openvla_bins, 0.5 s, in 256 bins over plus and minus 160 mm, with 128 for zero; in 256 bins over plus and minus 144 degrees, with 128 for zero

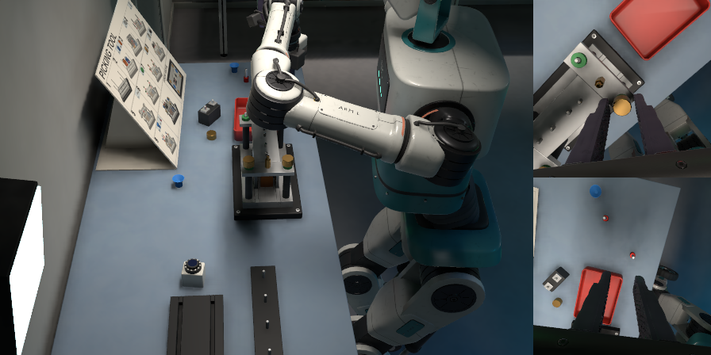R 9 -398 1613, -2 76 65, 99 -7 10, 32. L 34 -159 1459, -2 76 65, 53 -55 64, 34. Base. Camera 981, 2 -76 -65

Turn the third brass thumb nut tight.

128 128 128 128 128 128 63 128 128 128 129 85 91 68 128 128 128
